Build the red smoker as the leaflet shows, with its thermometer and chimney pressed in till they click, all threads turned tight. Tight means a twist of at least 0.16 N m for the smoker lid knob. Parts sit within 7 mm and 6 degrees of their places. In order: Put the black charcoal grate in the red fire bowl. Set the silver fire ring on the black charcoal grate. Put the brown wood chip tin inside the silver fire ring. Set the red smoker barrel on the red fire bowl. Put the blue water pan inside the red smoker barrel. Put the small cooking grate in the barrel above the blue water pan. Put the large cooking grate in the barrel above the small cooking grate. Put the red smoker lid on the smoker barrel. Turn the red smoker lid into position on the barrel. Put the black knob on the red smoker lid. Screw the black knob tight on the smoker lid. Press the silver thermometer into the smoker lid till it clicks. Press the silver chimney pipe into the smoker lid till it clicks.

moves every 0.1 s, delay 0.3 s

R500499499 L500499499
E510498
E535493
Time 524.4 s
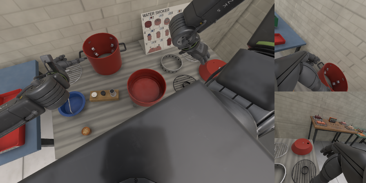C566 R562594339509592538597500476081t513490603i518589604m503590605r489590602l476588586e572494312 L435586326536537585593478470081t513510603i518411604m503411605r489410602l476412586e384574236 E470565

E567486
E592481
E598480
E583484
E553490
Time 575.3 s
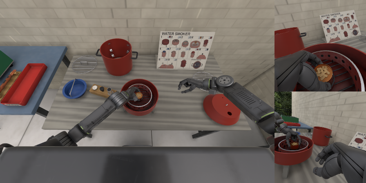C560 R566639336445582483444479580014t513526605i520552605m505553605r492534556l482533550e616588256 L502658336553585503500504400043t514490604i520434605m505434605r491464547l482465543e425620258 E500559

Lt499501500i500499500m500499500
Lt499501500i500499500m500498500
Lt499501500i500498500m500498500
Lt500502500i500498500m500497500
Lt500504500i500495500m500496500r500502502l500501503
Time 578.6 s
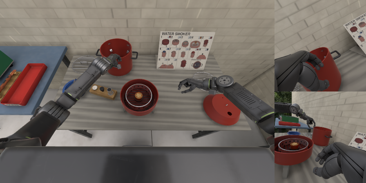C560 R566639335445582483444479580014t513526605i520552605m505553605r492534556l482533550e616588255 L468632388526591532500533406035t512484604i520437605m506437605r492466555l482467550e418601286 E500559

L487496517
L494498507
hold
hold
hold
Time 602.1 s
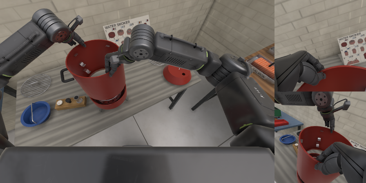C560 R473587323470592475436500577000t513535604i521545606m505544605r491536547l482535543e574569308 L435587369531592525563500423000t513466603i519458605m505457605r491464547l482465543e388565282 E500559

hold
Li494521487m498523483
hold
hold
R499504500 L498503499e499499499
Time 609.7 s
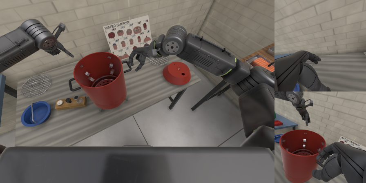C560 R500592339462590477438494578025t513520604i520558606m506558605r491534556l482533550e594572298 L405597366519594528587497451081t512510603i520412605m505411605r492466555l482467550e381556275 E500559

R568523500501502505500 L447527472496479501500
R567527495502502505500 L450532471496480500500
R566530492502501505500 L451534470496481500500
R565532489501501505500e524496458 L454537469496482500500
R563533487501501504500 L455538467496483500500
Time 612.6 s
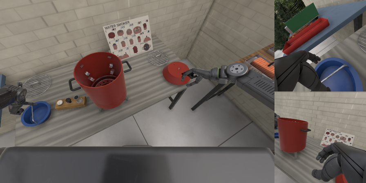C560 R565619336445582483444479580025t513520604i520558606m506558605r491534556l482533550e624572257 L329660316499599516588493548081t512510603i520411604m505411605r492466555l482467550e379571264 E500559

Lr497448534l492452532
Lr499458512l493451515
Lr501478500
Lr501489498l501487495
Lt500498501i500503501m500503500r501500499l501508502
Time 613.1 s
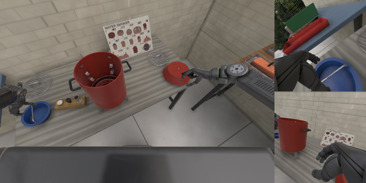C560 R565619336445582483444479580025t513520604i520558606m506558605r491534556l482533550e624572257 L329660316499599516588493548081t512510603i518411604m503411605r489421604l476428592e379571264 E500559

Lt500492501i500508501m500509500r500508499l501511503
Lt500488501i500512501m500513500r500510499l500509503
Lt500489501i500512500m500512500r500511500l500508501
Li500511500m500512500r500512500
Lt500496499i500511500m500512500r500512500l500505500
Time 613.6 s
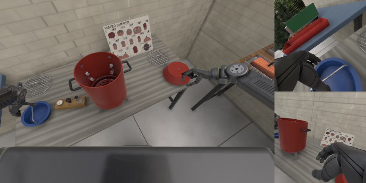C560 R565619336445582483444479580025t513520604i520558606m506558605r491534556l482533550e624572257 L329660316499599516588493548077t512506604i518417606m503417605r490419602l477427591e379571264 E500559

Lt500497498i500510500m500510500r500505500l500503500
Lt500493499i500505500m500505500r500505500
Lt500490500i500503500m500503500
Lt500498500i500503500
Lt500494499i500506499m500503499
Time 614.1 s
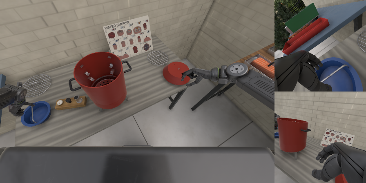C560 R565619336445582483444479580025t513520604i520558606m506558605r491534556l482533550e624572257 L329660316499599516588493548047t513494605i518435606m503435605r490433602l477434592e379571264 E500559

Lt500496500i500501500m500501500
L500500499t500495500i500501500m500501500
L500508499499499500500t500499500i500497500m500499500
L499517499m500499500
L500524499
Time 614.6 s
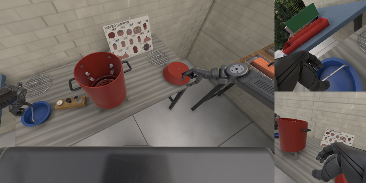C560 R565619336445582483444479580025t513520604i520558606m506558605r491534556l482533550e624572257 L329660316499599516588493548034t513485604i518439605m503438605r490436602l477435592e379571264 E500559

L499526499
L500522499
L501517498
L501510498
hold
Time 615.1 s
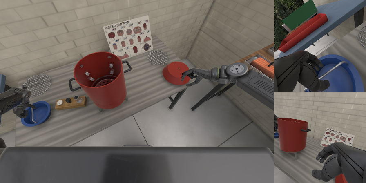C560 R565619336446582483444479580025t513520604i520558606m506558605r491534556l482533550e624572257 L328668315500599515587493548035t513485604i518437605m503437605r490436602l477435592e383577268 E500559

hold
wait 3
L500499500
hold
L500499501
L500499500
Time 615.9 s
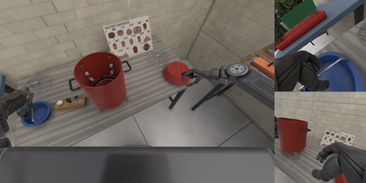C560 R565619336445582483444479580025t513520604i520558606m506558605r491534556l482533550e624572257 L328671315499599515587493548035t513485604i518437605m503437605r490436602l477435592e386582271 E500559

hold
hold
Lt500497500i500502500m500502500r500503500l500502500
Lt500495500i500504500m500504500r500505500l500505500
Li500504500m500504500r500505500
Lt500496500i500504500m500504500r500505500l500505500
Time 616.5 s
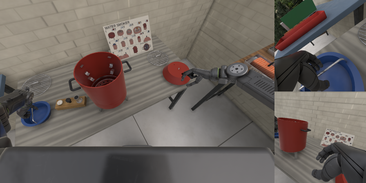C560 R565619336445582483444479580025t513520604i520558606m506558605r491534556l482533550e624572257 L328671316499599515587493548035t513485604i518437605m503437605r490436602l477435592e386582271 E500559

Lt500497500i500504500m500504500r500505500l500505500
Lt500497500i500504500m500504500r500505500l500505500
Lt500496500i500504500m500504500r500505500l501506500
Lt500496500i500504500m500504500r500505500l501506500
Lt500496500i500504500m500504500r500505500l500506500
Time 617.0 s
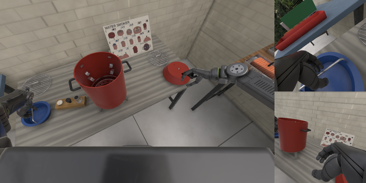C560 R565619336445582483444479580025t513520604i520558606m506558605r491534556l482533550e624572257 L328671316499599515587493548023t513479604i518443605m503443605r490444602l476443592e387582271 E500559

Lt500496500i500504500m500504500r500505500l500506500
Lt500496500i500504500m500504500r500505500l500506500
Lt500496500i500505500m500504500r500505500l500505500
Lt500496500i500505500m500504500r500505500
Lt500496500i500505500m500504500l500500499
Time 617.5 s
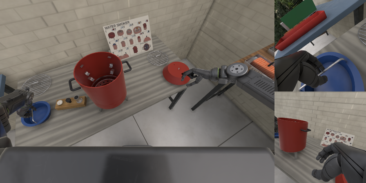C560 R565619336445582483444479580025t513520604i520558606m506558605r491534556l482533550e624572257 L328671316499599515587493548010t513472604i518450605m503450605r490453602l477453592e387582271 E500559

Lt500496500i500505500m500505500
Lt500499500m500503500l501500500
Lt500494498i499503499m500500499r500502500
Lt501488495i499505497m500500499
Lt501484493i499507496m500501498
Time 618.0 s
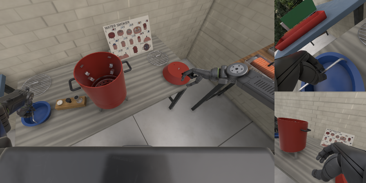C560 R565619336445582483444479580025t513520604i520558606m506558605r491534556l482533550e624572257 L328671316499599515587493548000t513468605i518456606m503457605r490458602l477454592e386582271 E500559

Lt501486494l500502499
Li499509496m500502499r500502499
Lt501489496
Li500510496
R501500499
